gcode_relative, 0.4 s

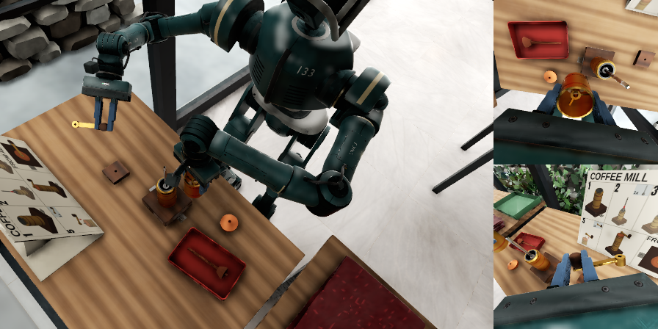R 507 -274 1002, 68 48 -56, 59 -81 1, 20. L 464 6 996, 0 0 -100, -15 -99 0, 54. Base. Camera 769 242 1754, -49 -19 -85, -60 78 17

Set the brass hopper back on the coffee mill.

T1 G91 G1 X0.0 Y0.0 Z0.0 A0.0 B0.0 C0.0 S0.0
T2 G91 G1 X21.4 Y-47.7 Z62.0 A0.3 B0.0 C11.7 S44.0
